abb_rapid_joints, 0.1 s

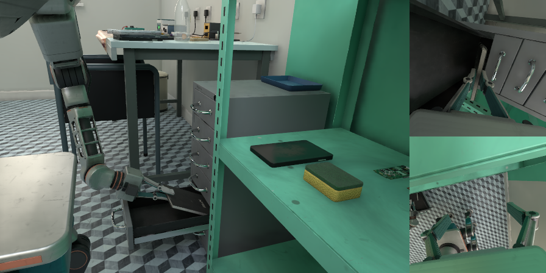R joints 40 122 28 128 -85 102 -166, 502 -366 848, 0 0 -100, 0 -100 0, 144. L joints 50 49 -84 72 -64 -67 83, 506 431 234, 91 -4 -42, 42 0 91, 13. Torso joints 23. Camera 289 -479 814, 34 87 -35, 94 -34 4
T_ROB_R: MoveAbsJ [40.0,121.8,27.9,127.7,-85.4,102.1,-165.9], vmax, fine, tool0;
T_ROB_R: g_MoveTo 143.9;
T_ROB_L: MoveAbsJ [50.2,48.8,-83.6,71.8,-63.6,-67.5,83.0], vmax, fine, tool0;
T_ROB_L: g_MoveTo 12.5;
Set_torso [22.8];

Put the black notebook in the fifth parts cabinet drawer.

T_ROB_L: MoveAbsJ [51.0,46.7,-83.6,68.0,-64.8,-67.1,84.3], vmax, fine, tool0;
T_ROB_L: g_MoveTo 23.7;
